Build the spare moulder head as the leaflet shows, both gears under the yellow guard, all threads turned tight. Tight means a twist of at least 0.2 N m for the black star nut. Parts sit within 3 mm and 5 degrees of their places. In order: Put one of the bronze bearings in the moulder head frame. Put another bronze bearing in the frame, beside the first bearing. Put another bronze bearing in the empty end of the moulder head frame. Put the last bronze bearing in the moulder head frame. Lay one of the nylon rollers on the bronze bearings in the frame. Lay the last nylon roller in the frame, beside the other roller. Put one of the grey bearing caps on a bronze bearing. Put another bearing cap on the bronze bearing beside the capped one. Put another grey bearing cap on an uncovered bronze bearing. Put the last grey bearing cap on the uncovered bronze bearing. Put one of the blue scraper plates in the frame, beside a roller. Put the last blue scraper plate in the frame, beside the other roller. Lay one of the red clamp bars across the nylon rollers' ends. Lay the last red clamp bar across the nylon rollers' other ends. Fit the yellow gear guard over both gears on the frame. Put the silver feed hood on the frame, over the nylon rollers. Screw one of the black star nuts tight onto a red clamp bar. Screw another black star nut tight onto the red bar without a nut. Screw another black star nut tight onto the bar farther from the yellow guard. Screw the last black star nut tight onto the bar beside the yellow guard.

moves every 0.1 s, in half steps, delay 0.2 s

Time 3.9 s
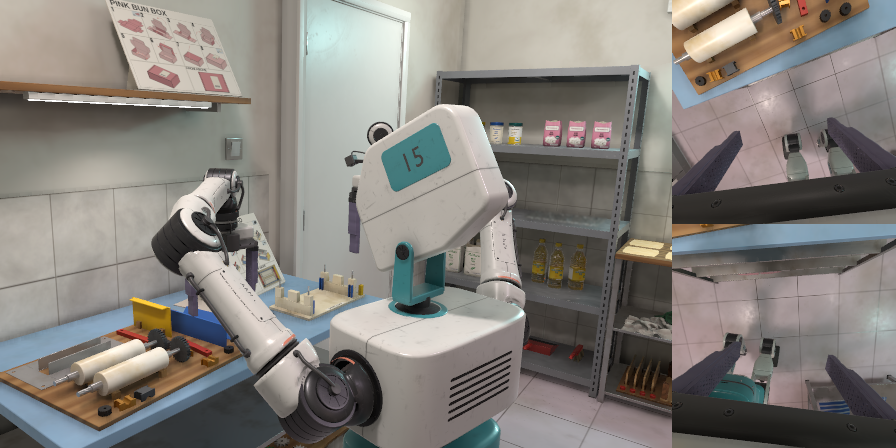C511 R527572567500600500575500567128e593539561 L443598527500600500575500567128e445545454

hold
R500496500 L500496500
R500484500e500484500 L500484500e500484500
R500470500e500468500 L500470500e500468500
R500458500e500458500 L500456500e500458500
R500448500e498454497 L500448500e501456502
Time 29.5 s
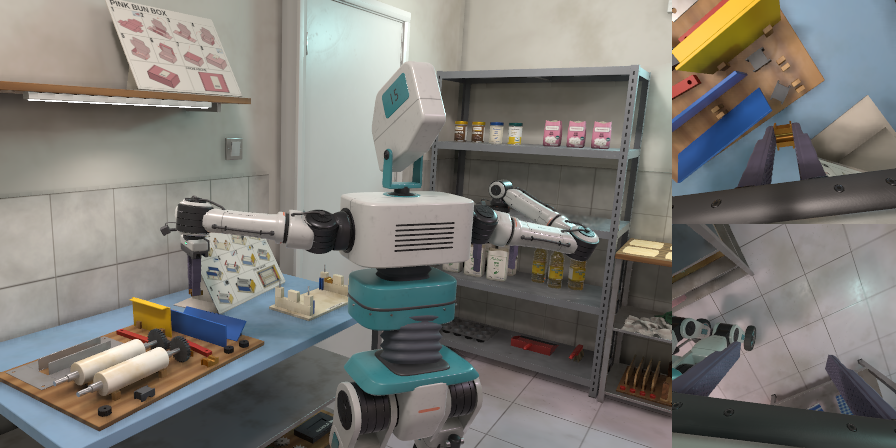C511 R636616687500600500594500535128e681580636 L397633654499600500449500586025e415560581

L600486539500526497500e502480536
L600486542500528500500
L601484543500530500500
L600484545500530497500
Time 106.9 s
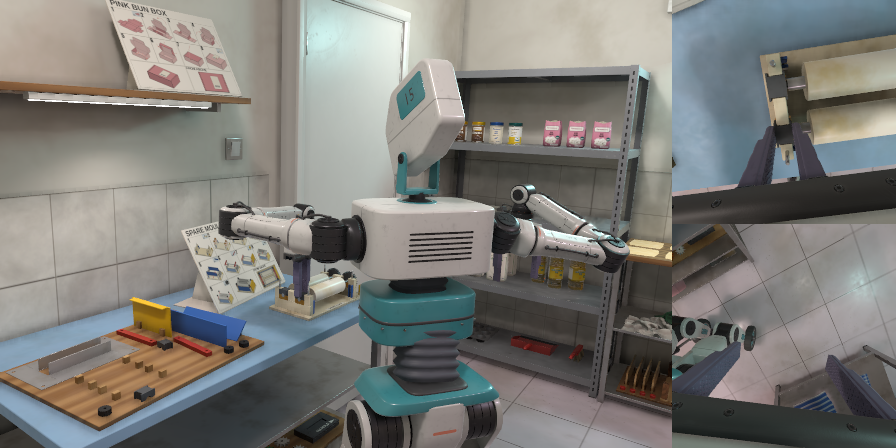C511 R645616661500600500595500532128e688581609 L476638672500600500558500581025e434567610

hold
L500502500
hold
hold
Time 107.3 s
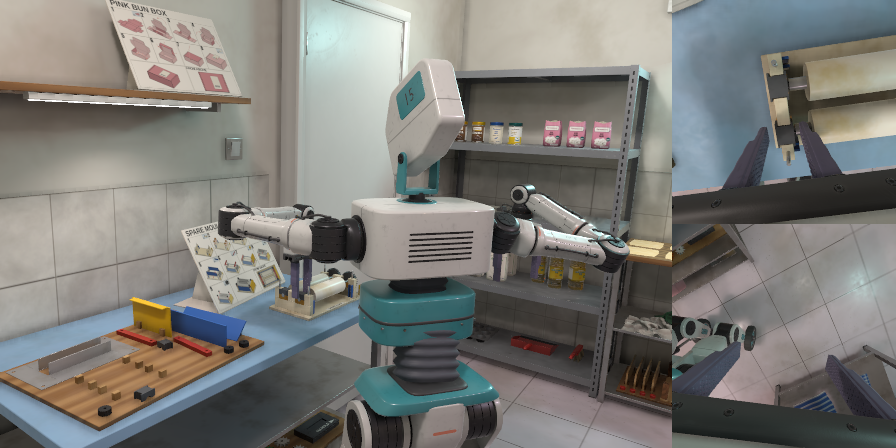C511 R645616661500600500595500532128e688581609 L476639671500600500558500581046e434567609

hold
L501486502
L500458500
L493440490500492500500
L482438473500482500500
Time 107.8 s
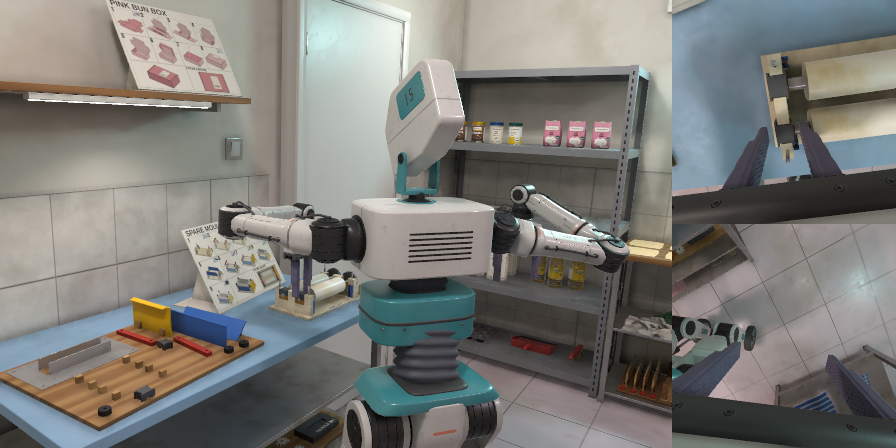C511 R645616661500600500595500532128e688581609 L476636672500600500558500581046e434567609

L470454455500468500500
L457478437500456500500e466486436
L449498423500446500500
L446508413499440498500
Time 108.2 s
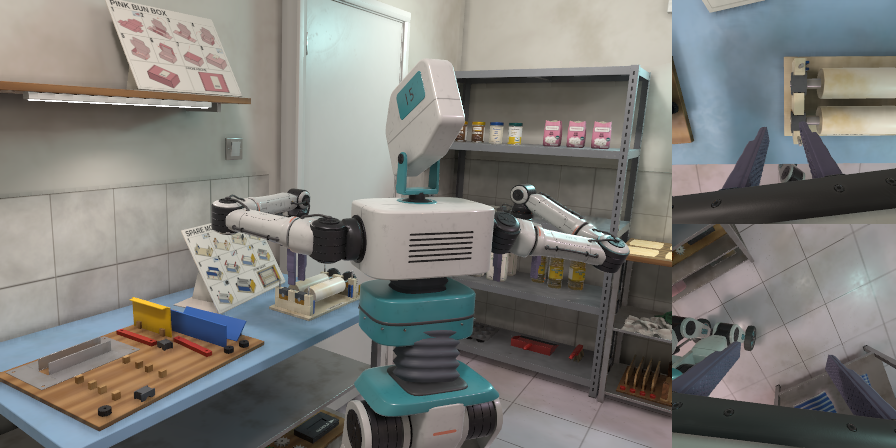C511 R645616661500600500595500532128e688581609 L470625663500600501539500592046e428561600

L447512407497436500500
L447512405497436500500
L447512405498438501500
L447512405498438501500
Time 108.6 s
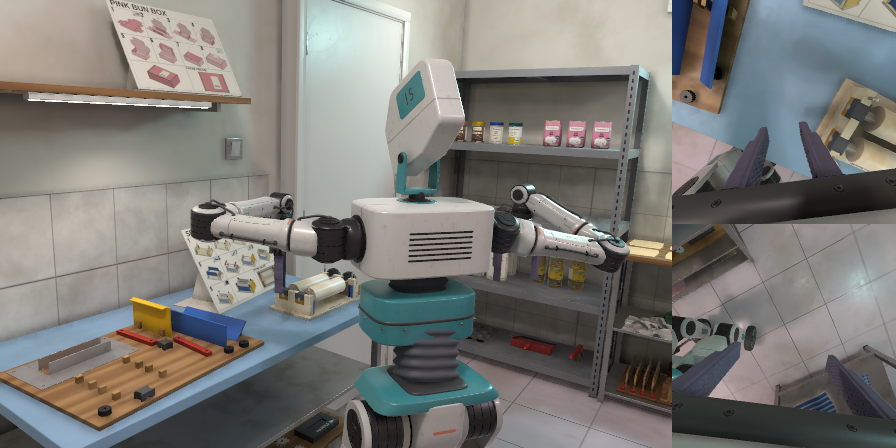C511 R645616661500600500595500532128e688581609 L460627645500600500499500600046e422563583

L448512406499438498500
L448512406499440498500
L447514405498440501500
L447512405498440501500
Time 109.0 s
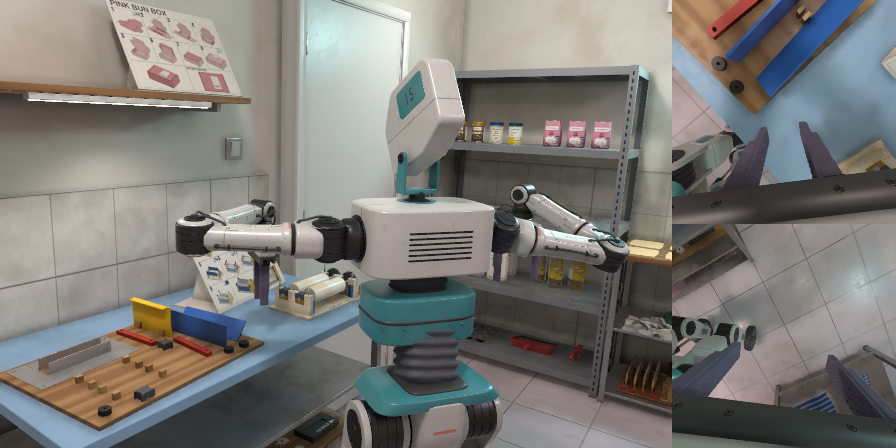C511 R645616661500600500595500532128e688581609 L448629625500600501453500588046e421566558

L447512407497440500500
L447512407497440500500e551516398
L444512407498440501500e555518405
L444514407500440500500e561516415
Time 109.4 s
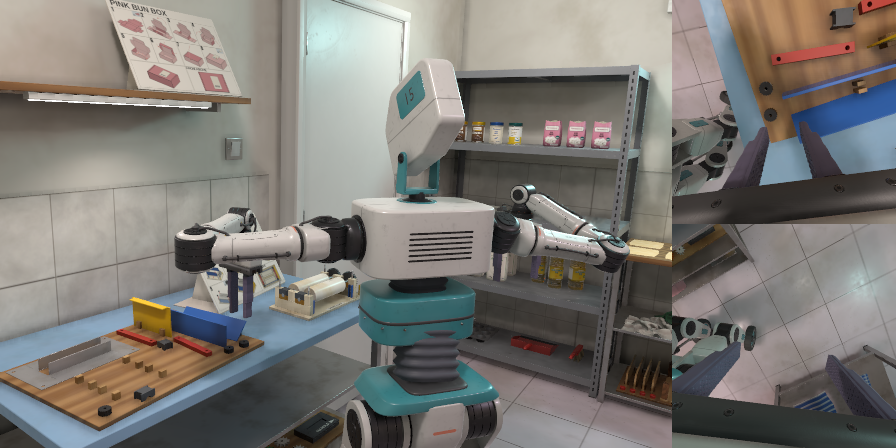C511 R645616661500600500595500532128e688581609 L437632604500600500419500559046e428568532

L444514407498440501500e561510425
L442514408498440501500e560506437
L442516408498440501500e557504446
L442516408500440500500e553506457
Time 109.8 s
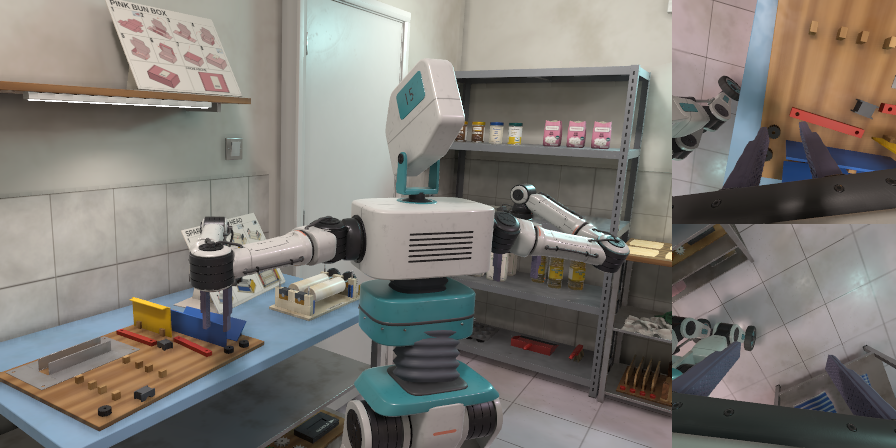C511 R645616661500600500595500532128e688581609 L423635581500600500401500511046e444572509

L442514408500440500500e548502464
L441514409498440501500e538504474
L443516410498438501500e531506481
L445516409498438501500e526506485
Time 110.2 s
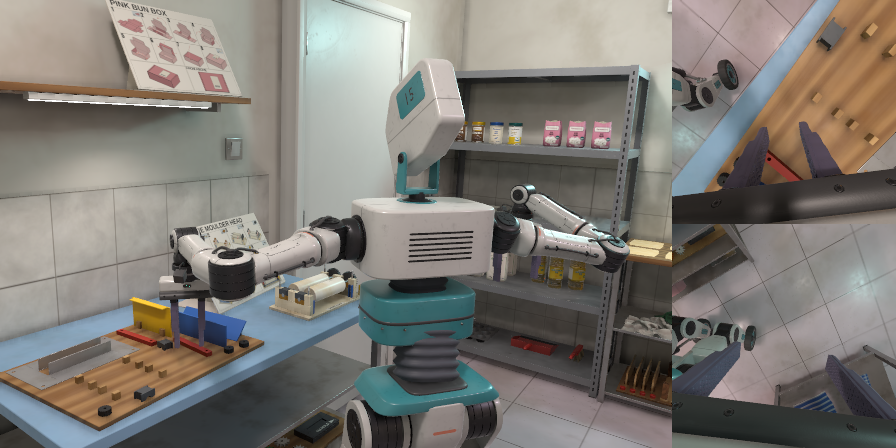C511 R645616661500600500595500532128e688581609 L412638564501600501404501471046e453572502

L447516407498438501500
L448514409498438501500
L454512417498446501500
L466510433498456501500e509508496
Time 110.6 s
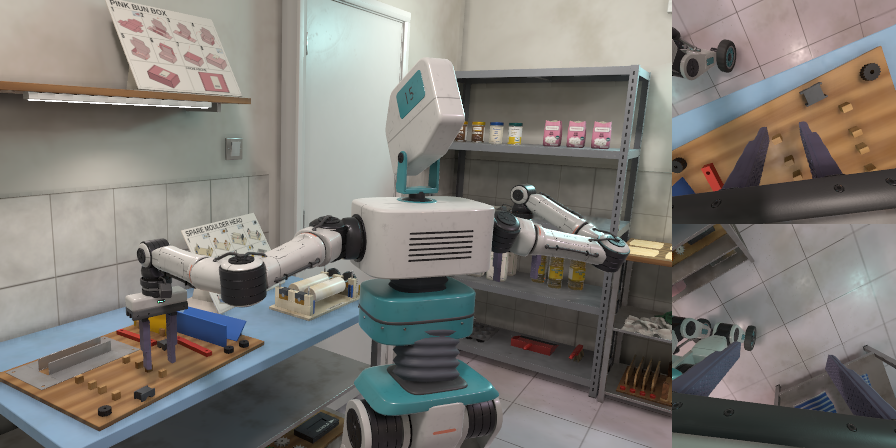C511 R645616661500600500595500532128e688581608 L399642541501600500432501427046e460574498

L479506456498472501500
L491502482498488501500
L498500497
hold
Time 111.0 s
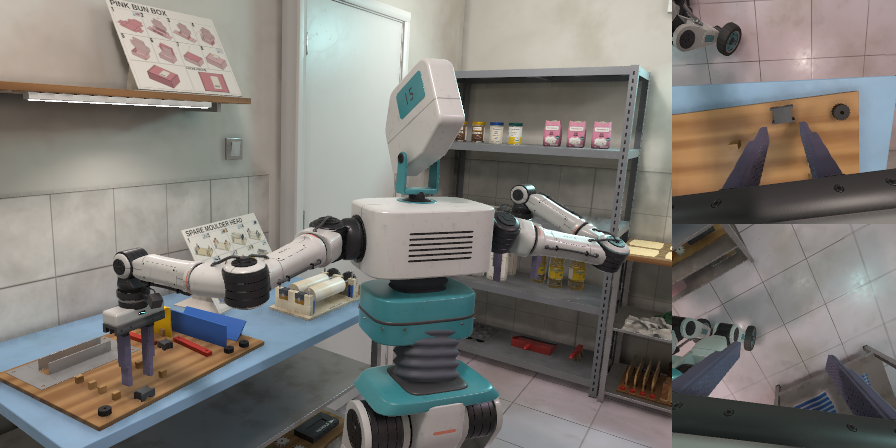C511 R645616661500600500595500532128e688581608 L394644531501600500450501413046e460575498

hold
L500514503501502502500
L501528504
L501536502500502500500
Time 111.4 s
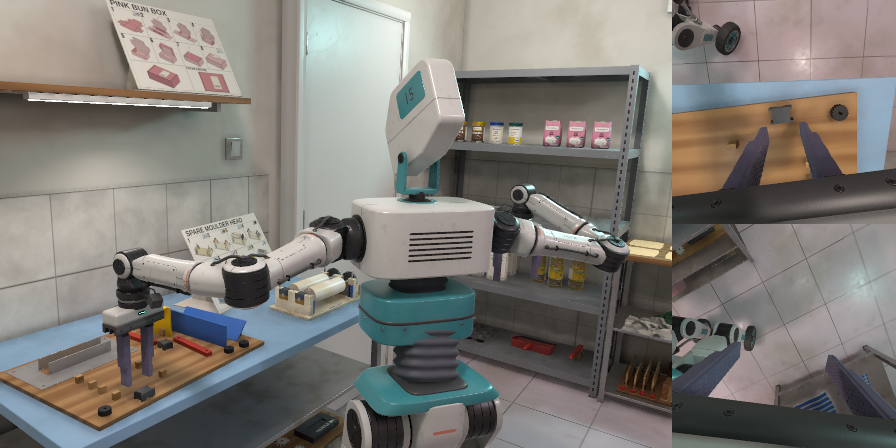C511 R645616661500600500595500532128e688581609 L394644531500600500450500413046e460574498

L500536500
L500522500
L500508500
hold
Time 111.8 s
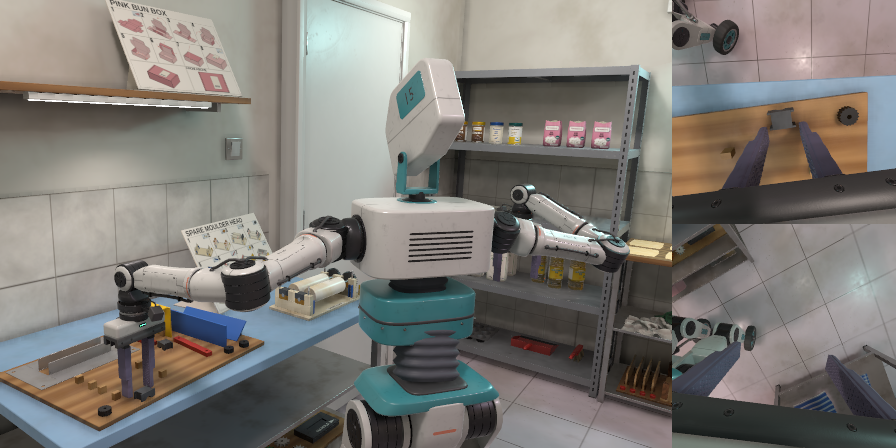C511 R645616661500600500595500532128e688581609 L394651532500600500449500414046e460576498

hold
L500500500500500500460
L500500500500500500460
L501500502500500500460
L500500503500500500460
L500500500500500500490
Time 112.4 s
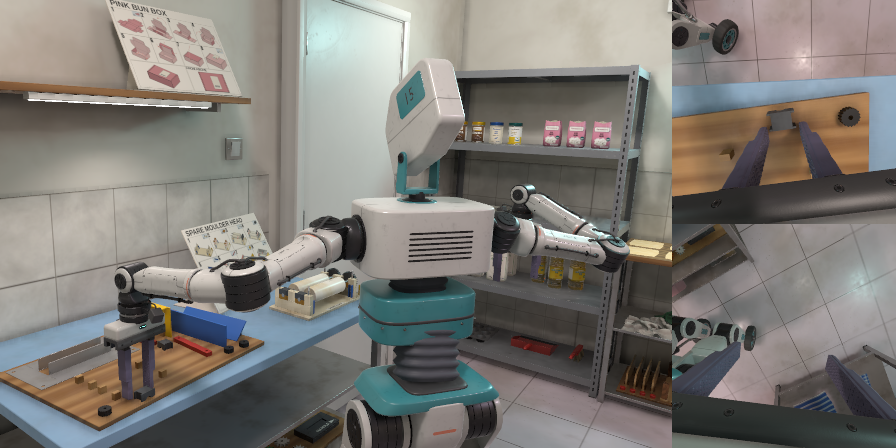C511 R645616661500600500595500532128e688581609 L394652532500600500449500414045e460576498

L500500500500500500490
L500500500500500500490
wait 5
L501472502e502498499
L504446509500498500500e505492496
L515440526500492500500
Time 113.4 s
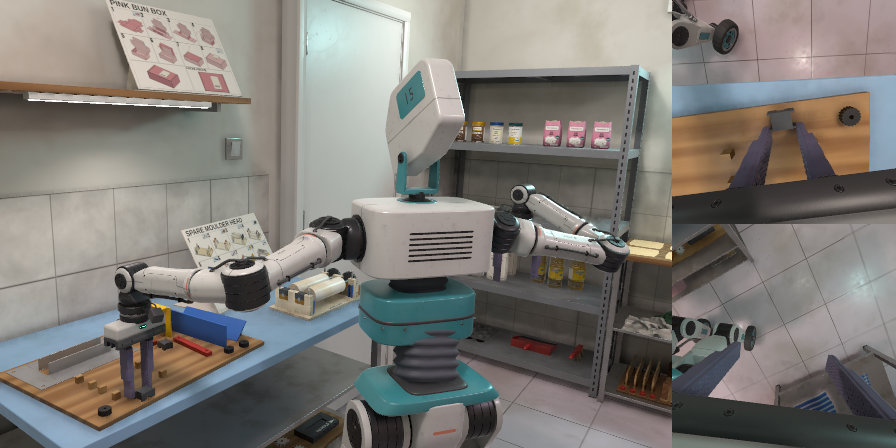C511 R645616661500600500595500532128e688581609 L394652532500600500449500414037e460576498

L526450548500488500500
L539468571500484500500
L548482586499480498500e484504509
L555488594500476497500
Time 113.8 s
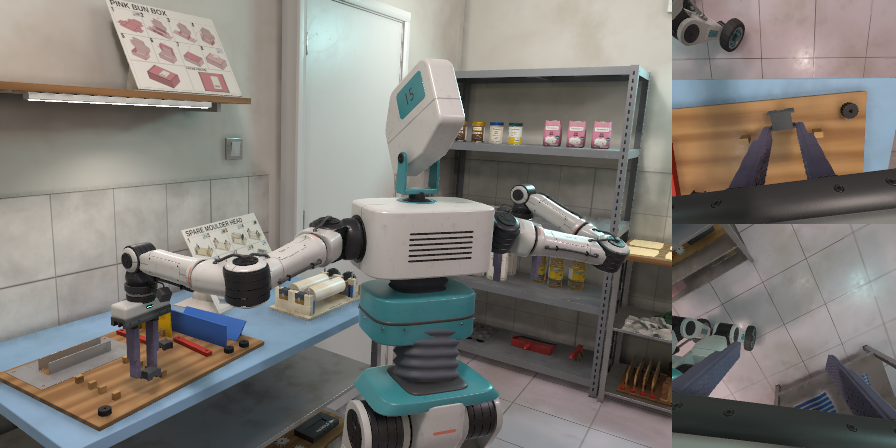C511 R645616661500600500595500532128e688581609 L397640537499600500454500411037e461574497

L556488596502476499500
L559488593502476499500
L559488593502474499500e461504528
L559488596502474499500
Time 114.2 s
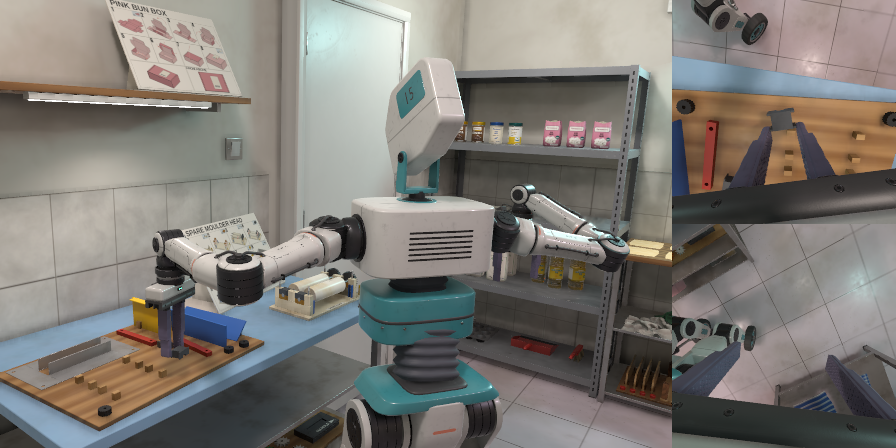C511 R645616661500600500595500532128e688580608 L408637557499600500469499405037e457573500

L559488596502474499500
L559488593502474499500
L559488593502476499500e439494562
L559488593502476499500e436492577
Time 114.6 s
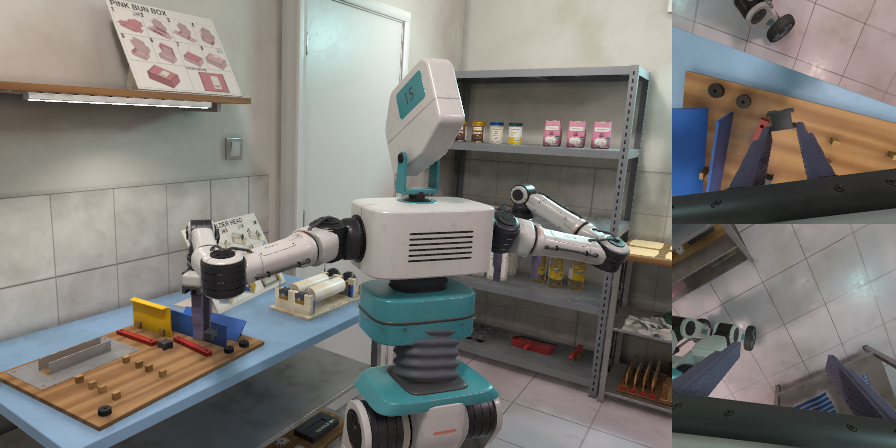C511 R645616661500600500595500532128e688581609 L422634580499600500490500401037e443572510

L557488595500476500500e436492587
L557488595500476497500
L557488595502476499500
L559490593502476499500
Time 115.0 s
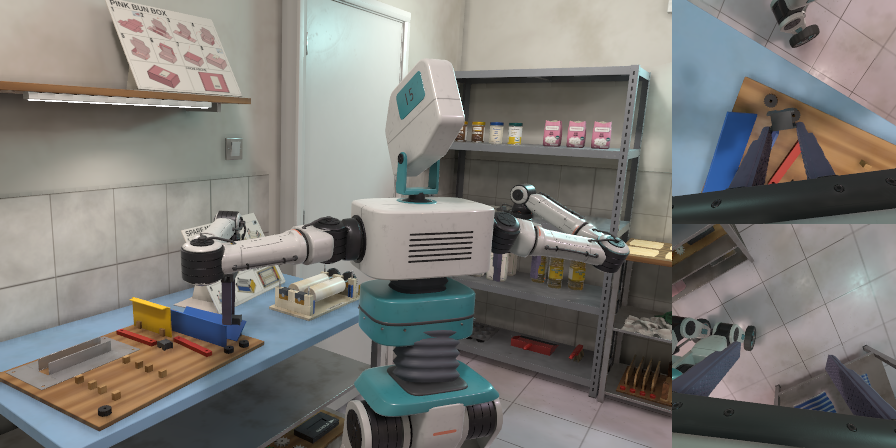C511 R645616661500600500595500532128e688580608 L435631601499600500507500400037e429570529

L557488595502476499500
L559488593502476499500
L559488593500476500500
L559488593502478499500
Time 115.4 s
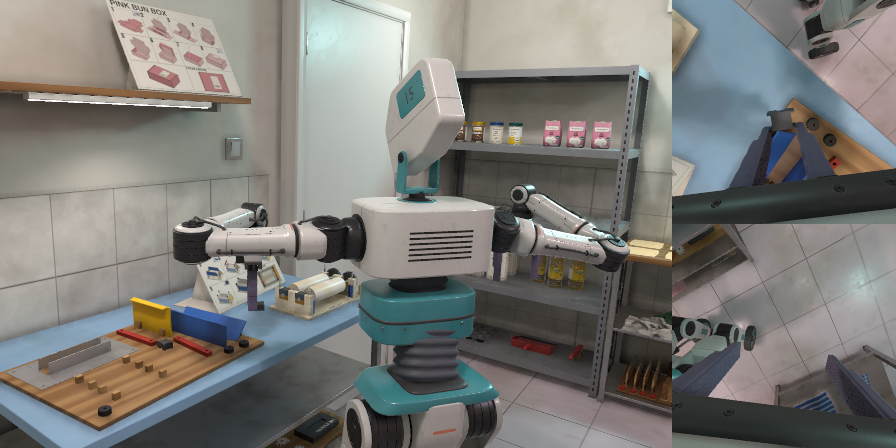C511 R645616661500600500595500532128e688580608 L448629621500600500525500403037e421565555

L560488595502478499500
L559488593502478499500
L561488592503480500500
L561488592503480500500
